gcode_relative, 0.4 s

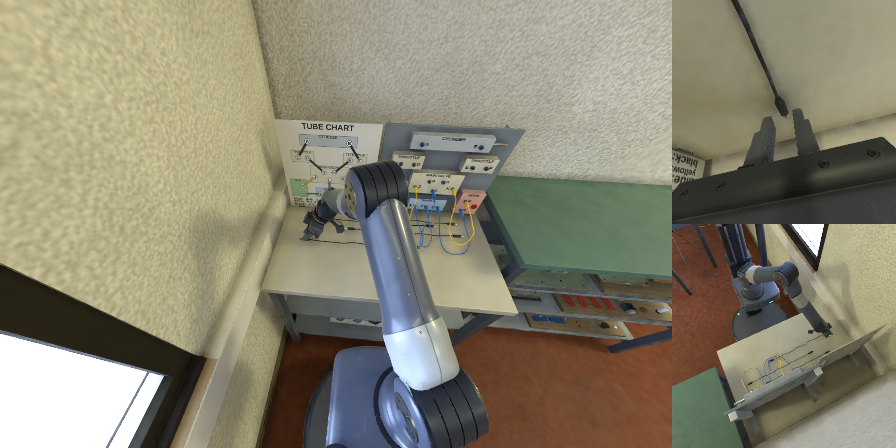R 554 340 795, -1 50 -87, -100 -1 0, 24. Camera 19 163 1486, 66 7 -75, 11 -99 0

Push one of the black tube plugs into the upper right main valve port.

G91 G1 X-0.5 Y-0.1 Z-18.9
